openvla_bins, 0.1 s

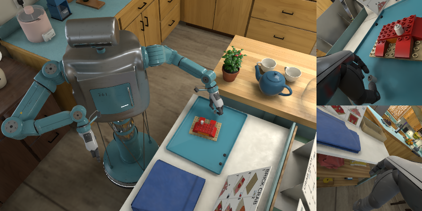R -302 229 1309, 6 62 78, 34 72 -60, 54, tips 15 0 124, 16 95 125, 6 43 74. L 343 37 1603, 7 64 76, -54 -62 57, 15, tips 17 -25 106, 17 -68 107, 6 -43 74. Base. Camera 2130, -6 -62 -78

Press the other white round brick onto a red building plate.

128 128 128 128 128 128 146 128 128 128 128 128 128 128 128 128 128 128 128 128 128 128 41 128 128 128 128 128 128 128 128 128 128 128 128
